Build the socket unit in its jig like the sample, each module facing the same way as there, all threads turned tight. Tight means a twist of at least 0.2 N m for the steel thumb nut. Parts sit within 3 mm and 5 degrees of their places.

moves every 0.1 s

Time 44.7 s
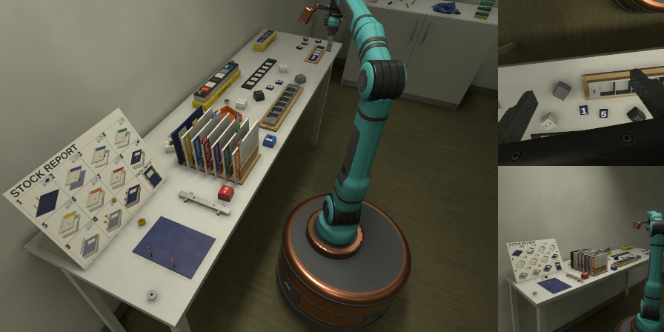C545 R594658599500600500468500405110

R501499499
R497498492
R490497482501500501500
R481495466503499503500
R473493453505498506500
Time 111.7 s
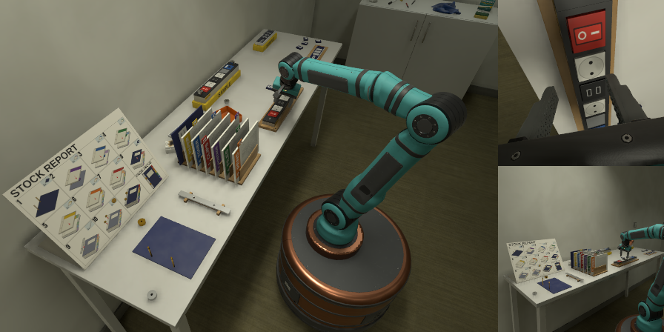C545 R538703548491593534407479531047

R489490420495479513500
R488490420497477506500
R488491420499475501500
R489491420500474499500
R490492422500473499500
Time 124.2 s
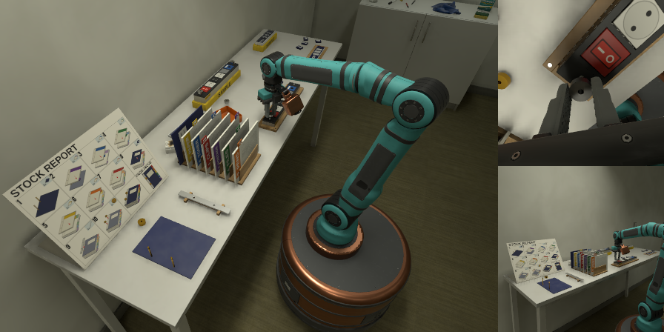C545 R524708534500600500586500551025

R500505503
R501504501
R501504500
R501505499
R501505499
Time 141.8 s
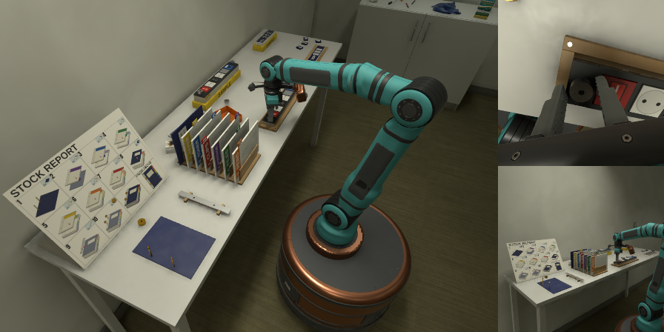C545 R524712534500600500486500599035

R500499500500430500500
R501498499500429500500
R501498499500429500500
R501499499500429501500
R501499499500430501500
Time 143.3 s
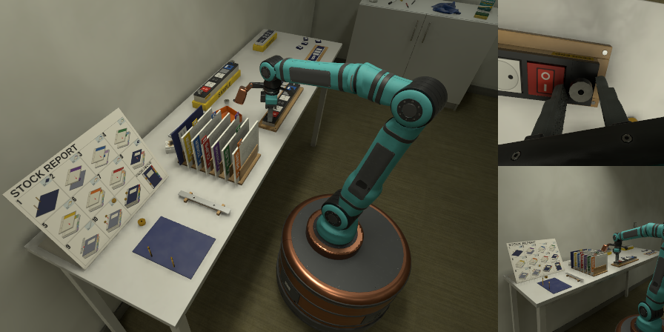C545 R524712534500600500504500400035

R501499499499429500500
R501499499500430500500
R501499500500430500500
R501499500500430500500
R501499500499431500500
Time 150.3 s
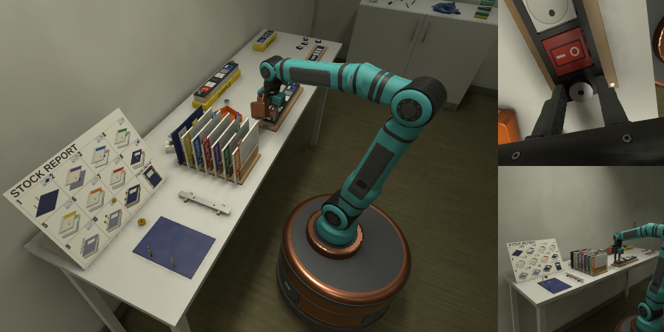C545 R524712534500600500586500448035

hold
hold
R501499499500501500465
hold
hold
hold
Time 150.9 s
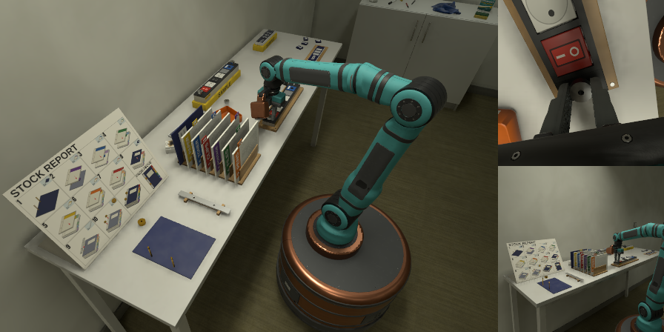C545 R524712534500600500585500448023

R500499499500510500500
R500499499500532500500
R500499499501553500500
R501499499501566500500
R501499499501570500500
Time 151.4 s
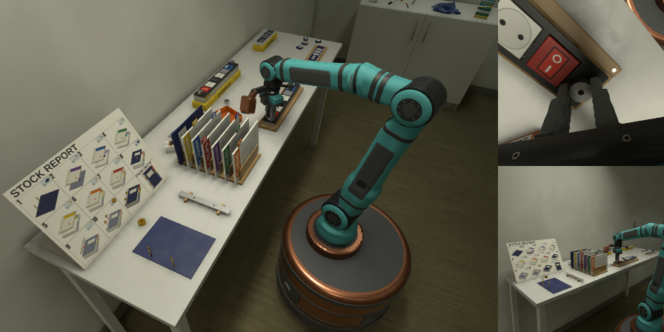C545 R524712534500600500552500414023

R501499499500571500500
R501499499500572500500
R501499499500572500500
R500499499500572500500
R500499499500572500500
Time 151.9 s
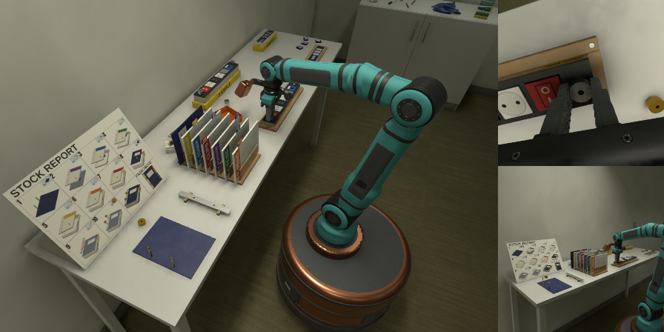C545 R524712534500600500445500417023

R500499499500572499500
R501499499500572499500
R501499499500572499500
R501499499500572499500
R501499499500572499500
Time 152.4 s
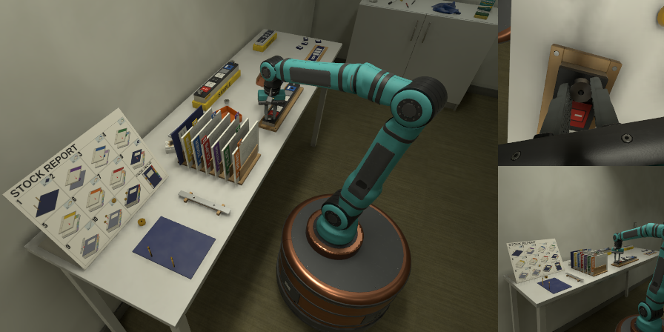C545 R524712534500600500400500505023

R501499499500572499500
R501499499500572499500
R501499499500572499500
R501499499500572499500
R501499499500572499500
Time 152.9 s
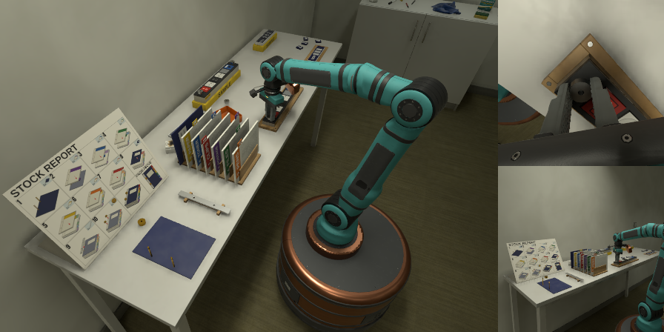C545 R524712534499600500453500588023

R501499499500561499500
R501499499500540499500
hold
hold
hold
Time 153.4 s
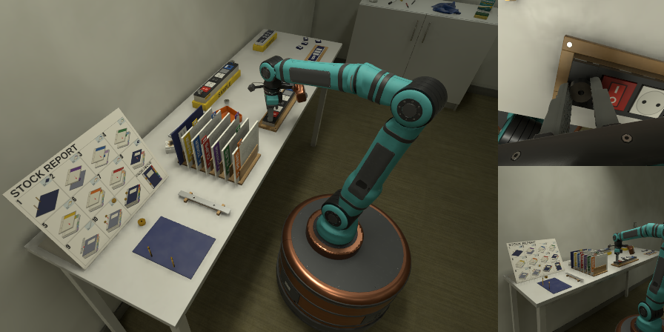C545 R524712534500600500496500600023

hold
R500499499500515500500
R500499499500526500500
R501499499500525500500
hold
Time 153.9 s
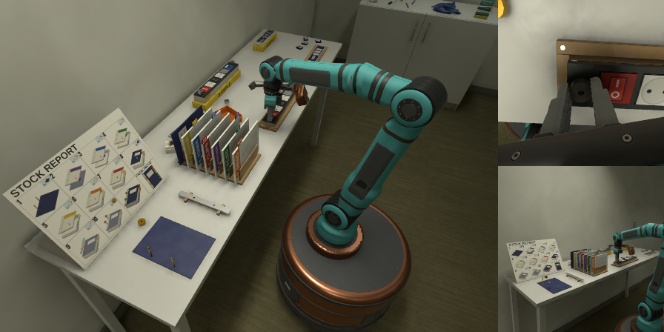C545 R524712534500600500517500599023

hold
hold
hold
R501499499500502500519
hold
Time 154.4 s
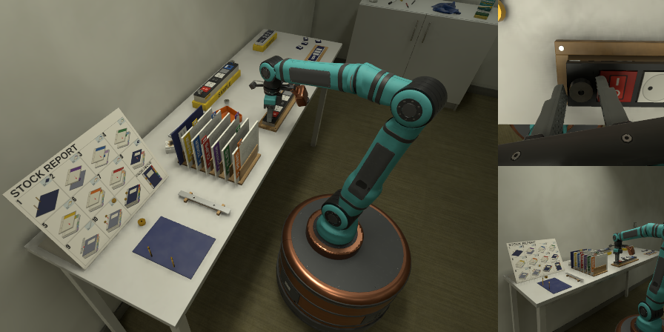C545 R524712534501600500519500598036

hold
hold
R500497500
R500486500500500501500
R499474502501498501500
R492467508504489504500
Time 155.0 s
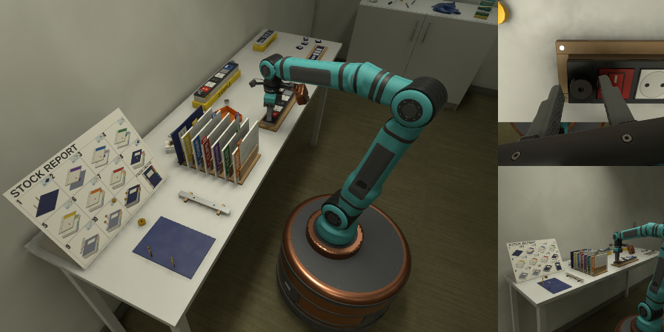C545 R524709534500600500520500598042

R483469515508478507500
R477478520512467509500
R475486522515460509504
R476493522517456507500
R476496521518454505500
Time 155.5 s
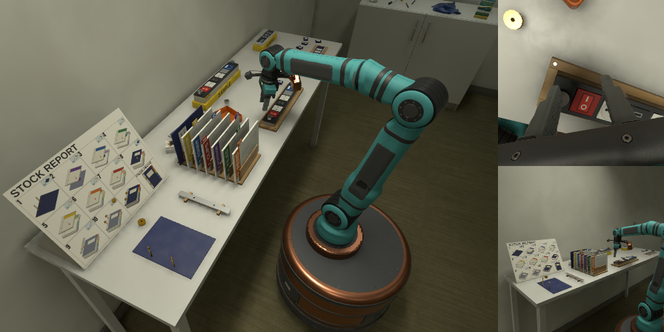C545 R516700542487598513477484596046

R476498521518454502500
R476498521517454499500
R476498522516454496500
R476499522516453494500
R475499522515453492500
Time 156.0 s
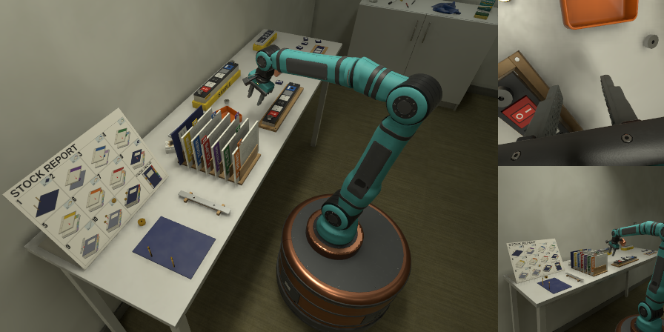C545 R506700551477595523424468556046

R475500522515454491500
R475500522514454490500
R476502522513454490500
R476502521513454489500
R476504521513454489500
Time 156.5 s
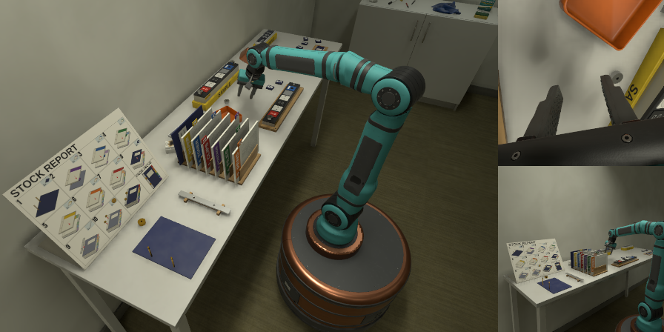C545 R497700560475594525403475497046

R475506521513454489500
R475509522513455489500
R474514523512461491500
R476518522510470493500
R481516517506481496500
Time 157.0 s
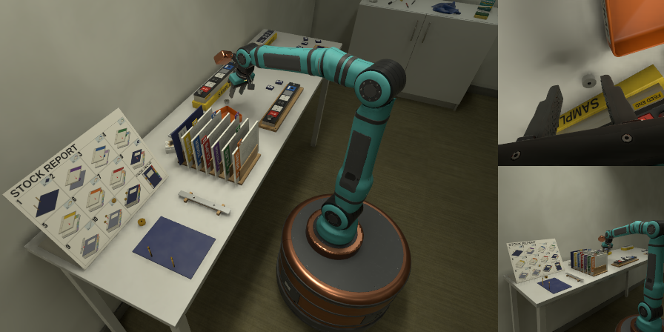C545 R485705570474593526425497434046

R488511510
hold
R499501501501499501500
hold
hold
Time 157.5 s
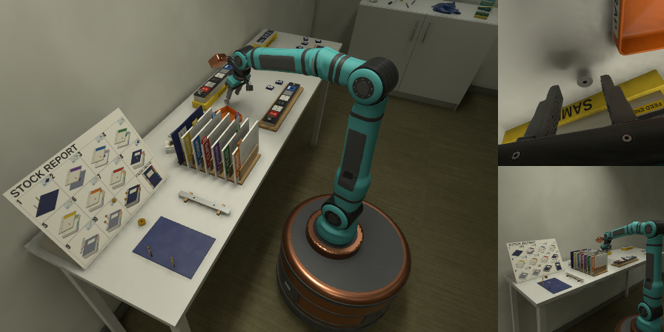C545 R482708573473593526431500428046

hold
R496503503
R491509507
R485517512
R482523514
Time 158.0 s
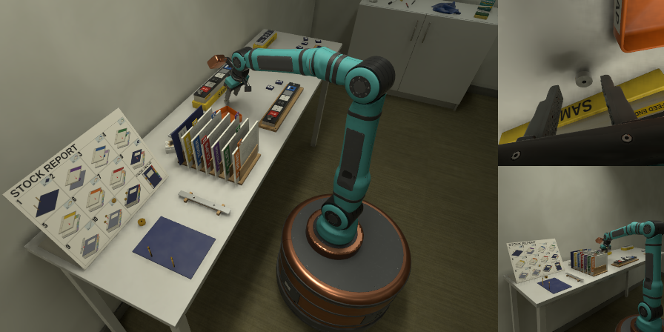C545 R480710575473593526430500428046

R484526514
R487526511
R492519507
R496512503
hold
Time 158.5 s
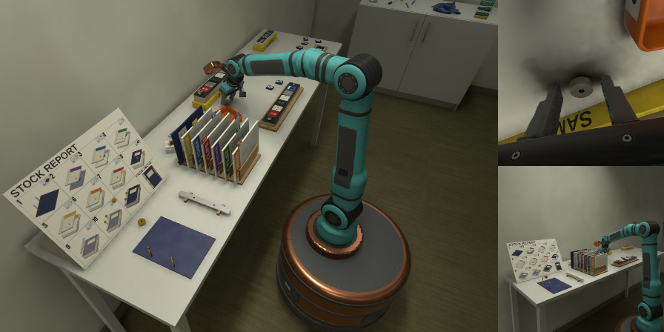C545 R474721580473593526430500428046

hold
R500500499
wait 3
R500499499500500500460
R501499499500500500460
R501499499500500500460
hold
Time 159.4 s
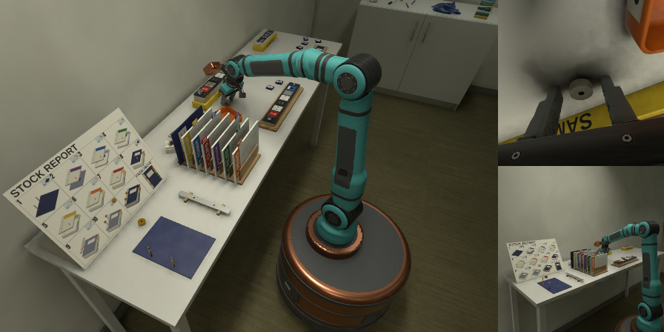C545 R474721580473593526430500428046

hold
R500499499500500500462
hold
hold
R502491499
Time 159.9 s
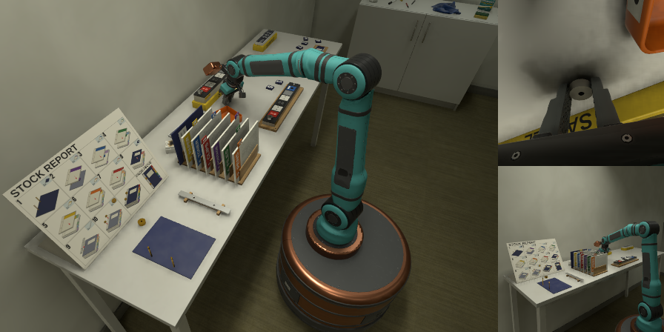C545 R474721580473593526430500428025

R504478498
R512464500501495499500
R525454504503487496500
R538455509507476493500
R547465513511467490500
